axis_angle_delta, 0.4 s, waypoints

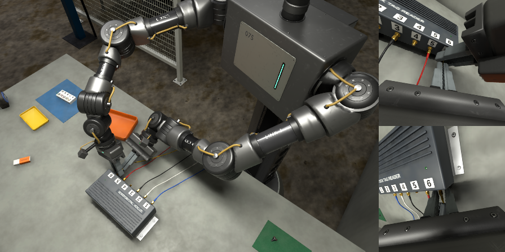R 632 -122 896, 6 44 -89, 26 -87 -41, 15. L 602 -126 898, 87 12 -49, 27 -93 25, 2. Base. Camera 668 384 1786, -34 -48 -81, -82 58 0

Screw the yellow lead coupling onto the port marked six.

right position: -0.1 0.4 0.2; rotation: -0.96 -0.29 0.00 40.4
left position: 0.0 0.1 0.0; rotation: 0.81 -0.55 -0.18 0.3; gripper: 0.0
base: 0.0 0.0 0.0
